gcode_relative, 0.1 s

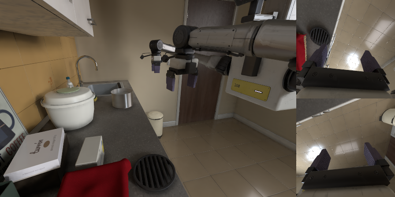R 475 -420 266, 1 1 -100, -8 -100 -1, 94. L 508 71 275, 1 -4 -100, -97 -25 0, 94. Base. Camera 747 539 407, -21 -92 -34, -98 22 -1

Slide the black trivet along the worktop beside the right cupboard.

M100 (base) 0.8 -26.2 0.0
